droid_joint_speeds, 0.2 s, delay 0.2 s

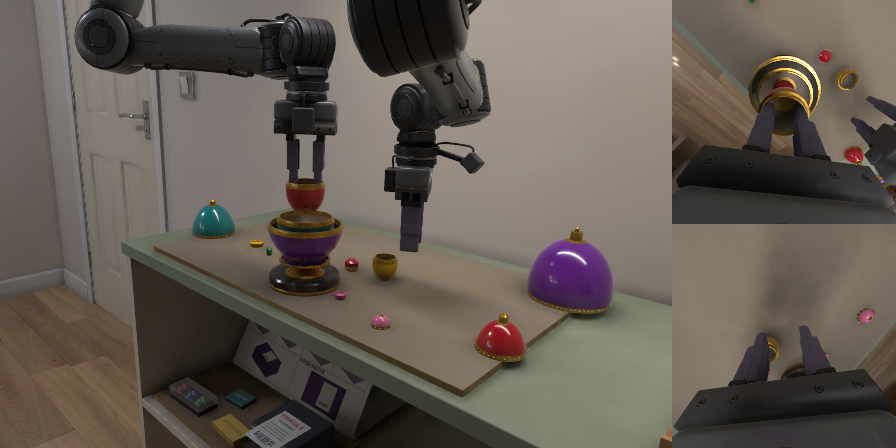R joints 1 17 -33 90 -60 -73 -37, 305 -117 98, 0 0 -100, -76 -64 0, 41. L joints -16 7 -42 111 -49 -97 -39, 178 2 188, 0 0 -100, 77 -64 0, 28. Torso joints 786. Base. Camera -273 -695 335, 57 78 -26, 81 -59 2

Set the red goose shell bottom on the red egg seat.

[0.00, 0.00, 0.00, 0.00, 0.00, 0.00, 0.00, 0.57, 0.30, 0.18, -0.35, -0.29, 0.11, 0.34, 0.25, 0.68, 0.000, 0.000, 0.000, 0.00]
